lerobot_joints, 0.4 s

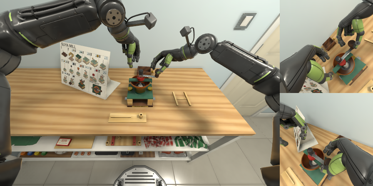R joints 90 46 -75 92 105 -54 37, 540 -81 226, -22 60 -77, 94 34 0, 37, tips 15 21 124, 24 73 125, 6 73 126, -10 41 66, -22 39 59. L joints 115 26 -88 94 85 -79 54, 516 30 278, -1 0 -100, -96 29 1, 40, tips 15 -19 124, 24 -74 125, 7 -74 125, -10 -40 66, -21 -39 60. Torso joints 409. Base. Head 0 46. Camera 105 -1 499, 70 0 -72, 0 -100 0
{"right_j1.pos": 90.3, "right_j2.pos": 46.1, "right_j3.pos": -75.5, "right_j4.pos": 91.8, "right_j5.pos": 104.8, "right_j6.pos": -54.2, "right_j7.pos": 37.0, "right_grip.pos": 39, "right_thumb_x.pos": 15.1, "right_thumb_y.pos": 20.6, "right_thumb_z.pos": 124.1, "right_index_x.pos": 23.5, "right_index_y.pos": 72.7, "right_index_z.pos": 125.4, "right_middle_x.pos": 5.9, "right_middle_y.pos": 72.5, "right_middle_z.pos": 125.5, "right_ring_x.pos": -10.0, "right_ring_y.pos": 40.5, "right_ring_z.pos": 66.0, "right_little_x.pos": -21.7, "right_little_y.pos": 39.4, "right_little_z.pos": 59.2, "left_j1.pos": 115.1, "left_j2.pos": 25.7, "left_j3.pos": -88.2, "left_j4.pos": 93.6, "left_j5.pos": 84.6, "left_j6.pos": -78.7, "left_j7.pos": 53.9, "left_grip.pos": 42, "left_thumb_x.pos": 14.7, "left_thumb_y.pos": -18.9, "left_thumb_z.pos": 124.0, "left_index_x.pos": 24.3, "left_index_y.pos": -74.3, "left_index_z.pos": 125.0, "left_middle_x.pos": 6.7, "left_middle_y.pos": -74.2, "left_middle_z.pos": 124.9, "left_ring_x.pos": -9.9, "left_ring_y.pos": -39.8, "left_ring_z.pos": 66.2, "left_little_x.pos": -21.3, "left_little_y.pos": -38.7, "left_little_z.pos": 59.6, "t1.pos": 408.7, "forward.pos": 0.0, "left.pos": 0.0, "turn_left.pos": 0.0, "pan.pos": 0.1, "tilt.pos": 45.7}

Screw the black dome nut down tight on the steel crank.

{"right_j1.pos": 90.4, "right_j2.pos": 46.0, "right_j3.pos": -75.4, "right_j4.pos": 91.7, "right_j5.pos": 104.9, "right_j6.pos": -54.4, "right_j7.pos": 37.0, "right_grip.pos": 39, "right_thumb_x.pos": 15.3, "right_thumb_y.pos": 21.3, "right_thumb_z.pos": 124.9, "right_index_x.pos": 24.0, "right_index_y.pos": 72.6, "right_index_z.pos": 125.4, "right_middle_x.pos": 5.9, "right_middle_y.pos": 72.5, "right_middle_z.pos": 125.6, "right_ring_x.pos": -10.0, "right_ring_y.pos": 40.6, "right_ring_z.pos": 65.8, "right_little_x.pos": -21.1, "right_little_y.pos": 39.5, "right_little_z.pos": 58.6, "left_j1.pos": 116.7, "left_j2.pos": 16.9, "left_j3.pos": -91.5, "left_j4.pos": 86.5, "left_j5.pos": 82.2, "left_j6.pos": -81.7, "left_j7.pos": 65.0, "left_grip.pos": 42, "left_thumb_x.pos": 14.8, "left_thumb_y.pos": -18.1, "left_thumb_z.pos": 124.1, "left_index_x.pos": 24.2, "left_index_y.pos": -74.2, "left_index_z.pos": 125.0, "left_middle_x.pos": 6.7, "left_middle_y.pos": -74.2, "left_middle_z.pos": 125.0, "left_ring_x.pos": -10.0, "left_ring_y.pos": -40.0, "left_ring_z.pos": 65.6, "left_little_x.pos": -21.1, "left_little_y.pos": -38.8, "left_little_z.pos": 59.1, "t1.pos": 407.4, "forward.pos": 0.0, "left.pos": 0.1, "turn_left.pos": 0.0, "pan.pos": 0.1, "tilt.pos": 45.7}
